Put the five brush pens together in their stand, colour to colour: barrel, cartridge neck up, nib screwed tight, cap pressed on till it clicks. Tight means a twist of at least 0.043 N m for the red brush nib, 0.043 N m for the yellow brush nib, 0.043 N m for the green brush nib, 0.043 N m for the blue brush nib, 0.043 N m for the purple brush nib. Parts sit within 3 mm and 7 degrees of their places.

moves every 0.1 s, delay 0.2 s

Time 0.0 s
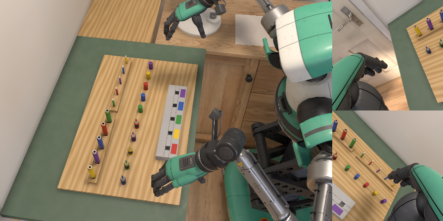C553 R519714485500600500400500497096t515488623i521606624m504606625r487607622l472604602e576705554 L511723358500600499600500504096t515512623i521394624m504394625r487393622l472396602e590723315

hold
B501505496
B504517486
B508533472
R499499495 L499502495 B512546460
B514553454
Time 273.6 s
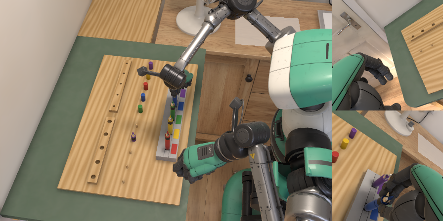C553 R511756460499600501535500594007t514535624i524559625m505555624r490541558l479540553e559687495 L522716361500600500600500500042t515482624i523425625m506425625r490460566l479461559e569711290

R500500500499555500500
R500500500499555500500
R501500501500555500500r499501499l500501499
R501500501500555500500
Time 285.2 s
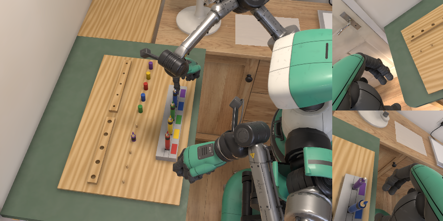C553 R516742459499600501545500589041t515519624i523574625m507575625r490540566l478539560e564679492 L522715361500600500600500500042t515482624i523425625m506425625r490460566l479461559e568711290

R464506472501447502500e495503494
R462509471501444503500e495505499
R463515471502444503500e493512507
R462517471502444503500
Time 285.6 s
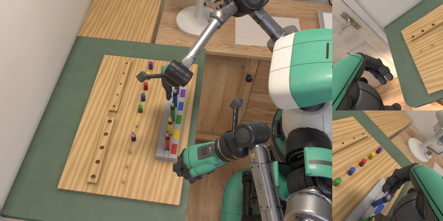C553 R502742448497600501480499598041t515519624i523574625m507575625r490540566l478539560e562679487 L522715361500600500600500500042t515482624i523425625m506425625r490460566l479461559e568711290

R462521471502444503500
R463526471502444503500
R464531472502447503500
R470535478502456503500
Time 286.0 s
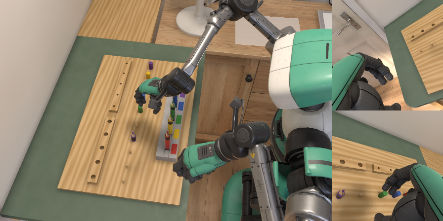C553 R487750437494600501416495555041t515519624i523574625m507575625r490540566l478539560e559684491 L522715361500600500600500500042t515482624i523425625m506425625r490460566l479461559e568711290

R478537484501467503500
R488530491500481502500e493515502
R495521497e496508500
R499510500
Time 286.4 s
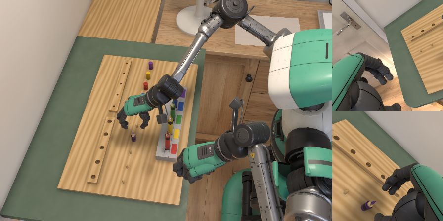C553 R475764428492600501400491501041t515519624i523574625m507575625r490540566l478539560e554695494 L522715361500600500600500500042t515482624i523425625m506425625r490460566l479461559e568711290

hold
hold
R500500500500500500500
R500501500t500503500i501499500m499498500
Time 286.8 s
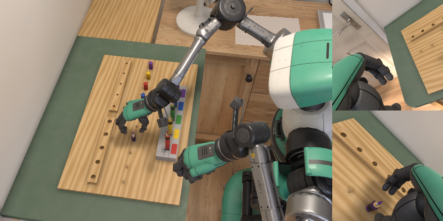C553 R475768428491600500400491498041t515519624i523574625m507575625r490540566l478539560e553697494 L522715361500600500600500500042t515482624i523425625m506425625r490460566l479461559e569711290

R500506499t500505500i501497500m499495500
R499512498500499500500
R499516498t500504500i500496500m500496500
R499517499t500504500i500496500m500496500
R500514500t500504500m500496500
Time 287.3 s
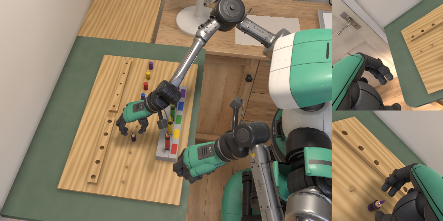C553 R475770427491600501400491497034t515523624i524572625m506571625r490540566l478539560e552698494 L522715361500600500600500500042t515482624i523425625m506425625r490460566l479461559e568711290

R500510500t500504500i500497500m500496500
R501505500t500504500i500496500m500496500
Rt500504500m500496500
Rt500504500i500496500m500496500
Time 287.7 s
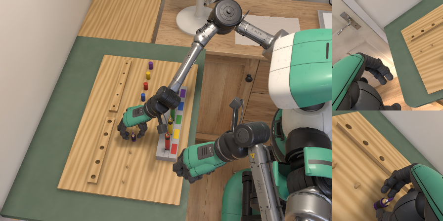C553 R474776427491600501400491497025t515527624i524568625m506567625r490540566l478539560e551701493 L522715361500600500600500500042t515482624i523425625m506425625r490460566l479461559e568711290

Rt500504500i500496500m500496500
Rt500504500m500496500
R500499500t500504500i500496500m500495500
R500494500t499500500i500496500m500495500
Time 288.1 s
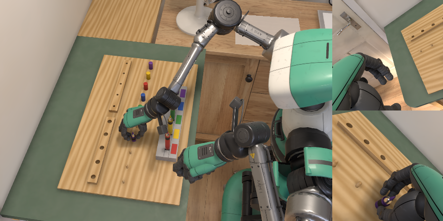C553 R474777427491600501400491497016t515532624i524563625m506562625r490540566l478539560e551701493 L522715361500600500600500500042t515482624i523425625m506425625r490460566l479461559e568711290

R500487501m501500500
R502475502i500496501m500501500
R505465506i500496500
R512457514t500502500i499499500m500499500
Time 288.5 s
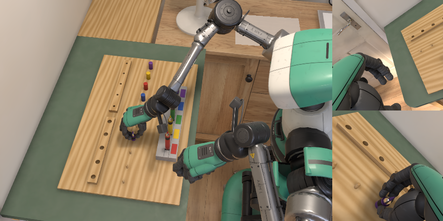C553 R474774427491600501400491497012t515532625i524559625m506558626r490540566l478539560e551700493 L522715361500600500600500500042t515482624i523425625m506425625r490460566l479461559e568711290

R519457523t501507498i499499499m500497499
R525462531t502512497i499498499m500495498r500500497l501500497e531482531
R529470537t502513496i499495498m500494497
R532477540t501511497r500500497
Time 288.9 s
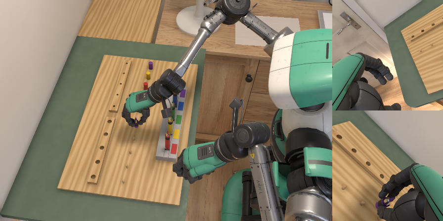C553 R479759432491600500400491497011t515533625i524558626m506559626r490540566l478539560e558694500 L522715361500600500600500500042t515482624i523425625m506425625r490460566l479461559e568711290

R534482542i499494498m500494498r500500497l501500498
R535487544l501501498
R535491545r500500497l501500498
R535495544r500500497l500500498
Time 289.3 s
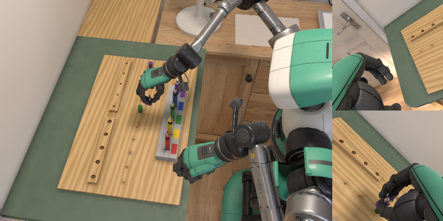C553 R491748448490600500401490497008t516535624i524558625m507558625r490540562l479539557e573691516 L522715361500600500600500500042t515482624i523425625m506425625r490460566l479461559e569711290

R535499543
R532503540t500511496r500501497l500500498
R527507535501501499500
R517510523
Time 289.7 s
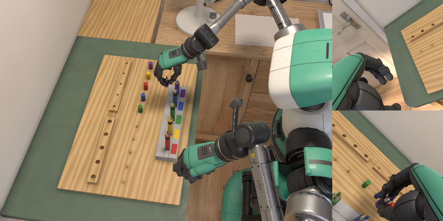C553 R505746466490600500401490497008t516535624i524557625m507558625r490540559l479540554e592700530 L522715361500600500600500500042t515482624i523425625m506425625r490460566l479461559e569711290

R509510512t500511497m499494497r500501499l500501499
R503506504500500500500
hold
Rr499501499l500501499
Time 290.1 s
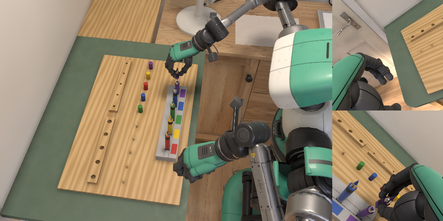C553 R513749476491600500400491498008t515535624i524557625m506558625r490541557l479540552e603709536 L522715361500600500600500500042t515482624i523425625m506425625r490460566l479461559e569711290

hold
R500500500500500499500
R500502499500500498500
R500503498499500497500
R500505498499500497500
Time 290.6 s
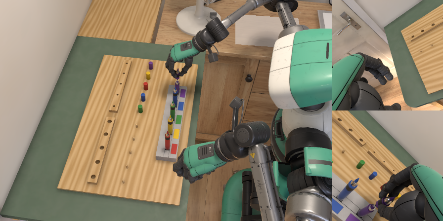C553 R514750476491600500400491498008t515535624i524557625m506558625r490542556l478541551e604710536 L522715361500600500600500500042t515482624i523425625m506425625r490460566l479461559e568711290

R500507500
R500508500
R500508500
hold
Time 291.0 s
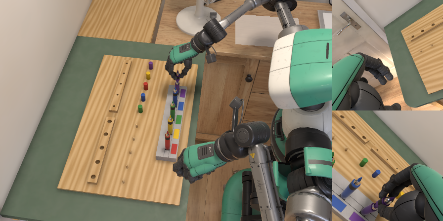C553 R514752475495600499400495498008t515535624i524557625m506558625r490542556l478541551e603709536 L522715361500600500600500500042t515482624i523425625m506425625r490460566l479461559e568711290

hold
hold
R500500500
R500501501t499511497m500495498r500501500
R500502501
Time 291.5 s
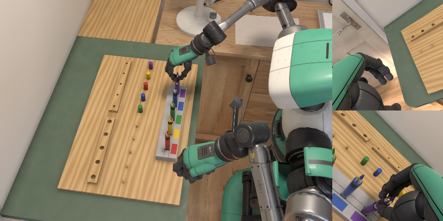C553 R514754475495600499400495498008t515535624i524557625m506558625r490542556l478541551e602710536 L522715361500600500600500500042t515482624i523425625m506425625r490460566l479461559e568711290

R500503500
R500504500
R500504500
R500503500
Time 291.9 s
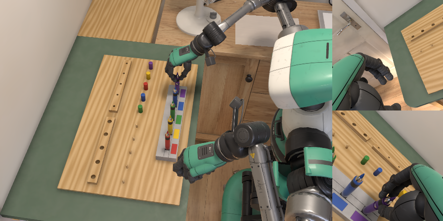C553 R513755476495600499400495498008t514535624i524557625m506558625r490543556l478541551e602710536 L522715361500600500600500500042t515482624i523425625m506425625r490460566l479461559e568711290

hold
hold
R500501499500522500500
R500501499500544500500
R499501498501555500500e452462474
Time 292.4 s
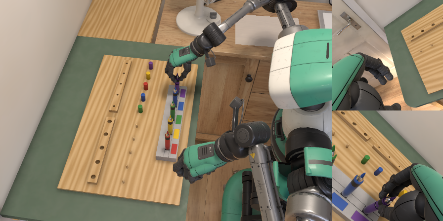C553 R513756476495600499400495500008t514535624i524557625m506558625r490543556l478541551e602711536 L522715361500600500600500500042t515482624i523425625m506425625r490460566l479461559e568711290

R498501499501557500500
R498501499501557500500
R499501499501557500500e450478459
R499501499501557500500e457479456
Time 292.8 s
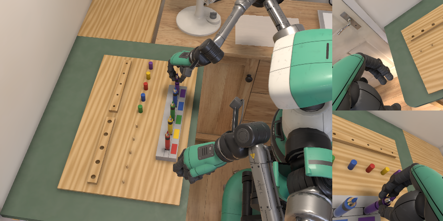C553 R513756476495600504427494569008t514535624i524557625m506558625r490543556l478541551e586698527 L522715361500600500600500500042t515482624i523425625m506425625r490460566l479461559e568711290

R500500500501557500500e465480455
R500500500501557500500e472482457
R499500500501557500500t502511496
R499500501501556501500e480495469
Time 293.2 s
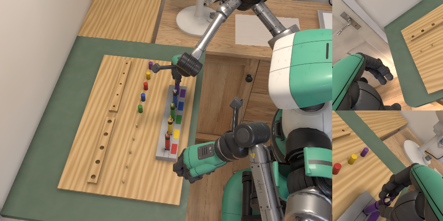C553 R513755476499600507498493600008t514535624i524557625m506558625r490543556l478541551e569690511 L522715361500600500600500500042t515482624i523425625m506425625r490460566l479461559e568711290

R500501502501556501500
R500500501501556501500e488505486
R500500501500556501500
R500500501500556502500
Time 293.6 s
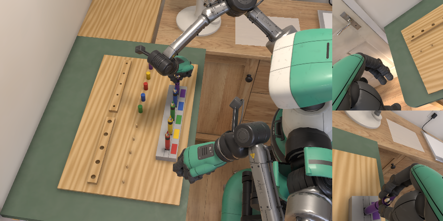C553 R513755476503600508570492571008t514535624i524557625m506558625r490543556l478541551e561687499 L522715361500600500600500500042t515482624i523425625m506425625r490460566l479461559e569711290

R500500502500556502500
R501500502500556502500
R501500501500556502500
R501500501501556502500e520511534
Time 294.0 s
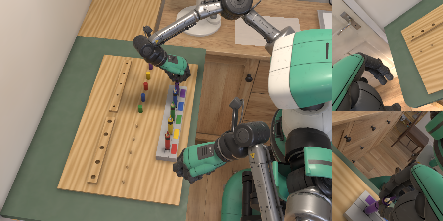C553 R513756476505600505600495500008t514535624i524557625m506558625r490543556l478541551e559692500 L522715361500600500600500500042t515482624i523425625m506425625r490460566l479461559e568711290

R501500501501555502500e527516541
R502501501500555502500e536520546
R502500501500556503500e543517544
R502500501500556503500e547517540
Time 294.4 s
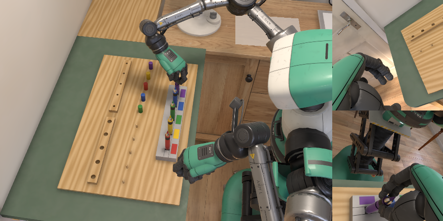C553 R513756476505600503571498429008t514535624i524557625m506558625r490543556l478541551e566696512 L522715361500600500600500500042t515482624i523425625m506425625r490460566l479461559e568711290

R502501500501556504500
R502501500501556504500e551519530
R501501500501552504500e547523525
R501500500500534503500
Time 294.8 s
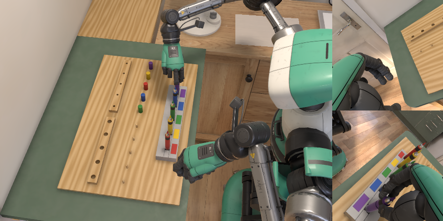C553 R514756476503600501499501400008t514535624i524557625m506558625r490543556l478541551e584702528 L522715361500600500600500500042t515482624i523425625m506425625r490460566l479461559e568711290

R500500499500514502500
hold
hold
hold
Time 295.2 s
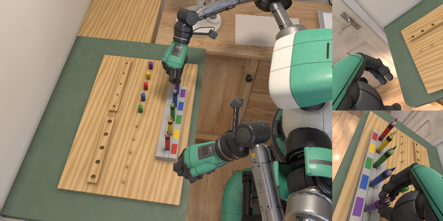C553 R514756476500600500459500409008t514535624i524557625m506558625r490543556l478541551e596708534 L522715361500600500600500500042t515482624i523425625m506425625r490460566l479461559e568711290

R501500501500501500500t501507499i499497499m500496499
R501500501500503500500t500502500i500499500m500499500
Rt500499500i500501500m500501500
R500501500501498500500i500502500m500502500
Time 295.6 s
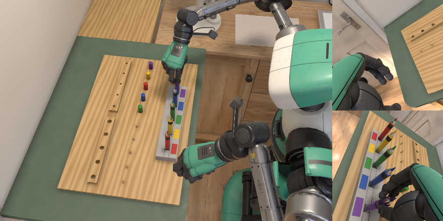C553 R514756476500600500459500409008t514534624i524557625m506558625r490543556l478541551e596708534 L522715361500600500600500500042t515482624i523425625m506425625r490460566l479461559e568711290

R500501500501478500500t500498500i500502500m500502500
R500500501501456500500t500498500i500503500m500503500
R499500500500444500500t500493500i500508500m500507500r500499502l500499501
R498499499500441500500t501494500r500499504l500499504
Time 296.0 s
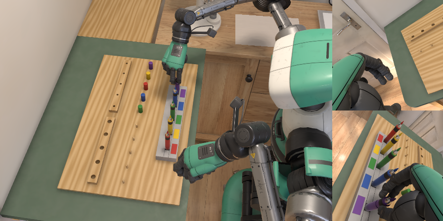C553 R514756476500600501476501403012t514532624i524559625m506561626r490543556l478541551e595708534 L522715361500600500600500500042t515482624i523425625m506425625r490460566l479461559e568711290

R499499499500441499500t501496500m500504500l500499503
R500499499500441499500r500499507l501499505e454494468
R500499499500441500500r500499505
R499499500501441500500r500499505l500500503
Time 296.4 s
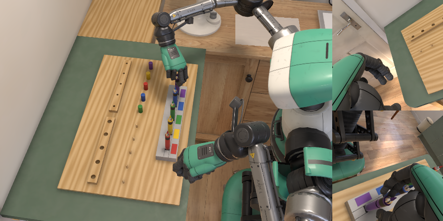C553 R513756476499600501555501416025t515527624i524566625m506567626r490541560l478540554e576707525 L522715361500600500600500500042t515482624i523425625m506425625r490460566l479461559e568711290

R499500500502441500500r500500502l500500502e473489468
R499500499502442500500e481477468
R499499499501442500500r500500501e490469470
R500498500501441500500l501500501e497471477
